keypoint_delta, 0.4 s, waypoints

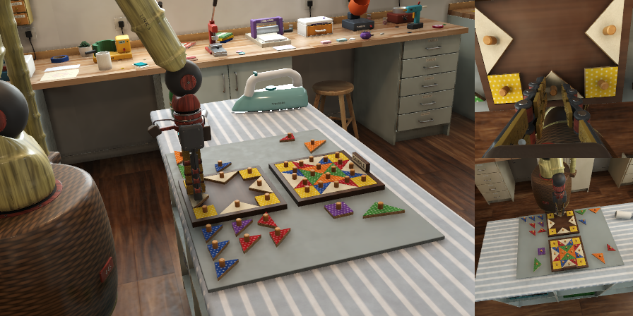R -139 552 1033, 0 100 -1, 22 -1 -97, 24. Base. Camera 597, -3 42 91, 100 7 0

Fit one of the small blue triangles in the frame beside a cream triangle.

R505476480497501499502501500
